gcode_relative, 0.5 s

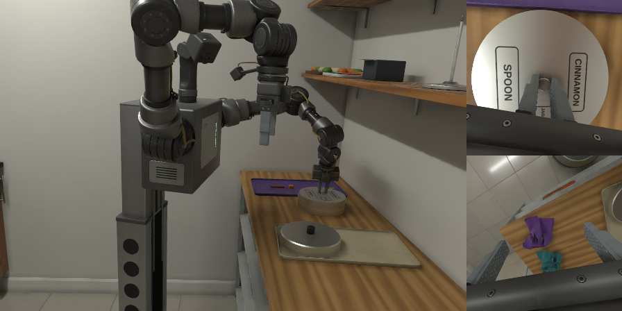R 377 -400 465, 0 0 -100, 0 100 0, 110. L 555 403 84, -2 34 -94, 100 6 0, 17. Base. Camera 468 -1245 624, -19 95 -24, 98 21 5

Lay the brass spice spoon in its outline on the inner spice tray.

T2 G91 G1 X0.4 Y3.3 Z3.8 A0.0 B0.0 C-1.0 S36.0
